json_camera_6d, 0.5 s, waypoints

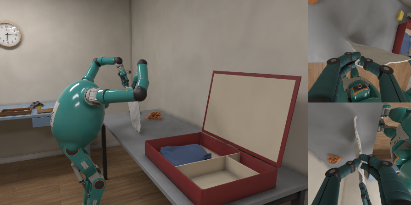R -133 -94 1777, -20 78 59, -91 7 -41, 0, tips 0 -6 143, 12 7 145, -12 7 144. L -236 -144 1994, 33 94 -3, 46 -19 -87, 0, tips 0 5 142, 12 -6 144, -12 -7 145. Base. Camera 608, 0 -98 -18
{"right": {"position": [-0.133, -0.094, 1.777], "rotation": [0.362, 0.623, -0.694, -0.910, 0.073, -0.409], "gripper": 0.000, "thumb": [0.000, -0.006, 0.143], "index": [0.012, 0.007, 0.145], "middle": [-0.012, 0.007, 0.144]}, "left": {"position": [-0.236, -0.144, 1.994], "rotation": [0.822, -0.274, 0.500, 0.463, -0.190, -0.866], "gripper": 0.000, "thumb": [0.000, 0.005, 0.142], "index": [0.012, -0.006, 0.144], "middle": [-0.012, -0.007, 0.145]}, "base": [0.000, 0.000, 0.000]}

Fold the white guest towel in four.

{"right": {"position": [-0.148, -0.080, 1.773], "rotation": [0.364, 0.608, -0.706, -0.909, 0.067, -0.411], "gripper": 0.000, "thumb": [0.000, 0.014, 0.131], "index": [0.012, -0.009, 0.137], "middle": [-0.012, -0.008, 0.137]}, "left": {"position": [-0.251, -0.130, 1.990], "rotation": [0.847, -0.242, 0.473, 0.440, -0.181, -0.880], "gripper": 0.000, "thumb": [0.000, -0.013, 0.131], "index": [0.012, 0.010, 0.136], "middle": [-0.012, 0.009, 0.137]}, "base": [0.000, 0.000, 0.000]}
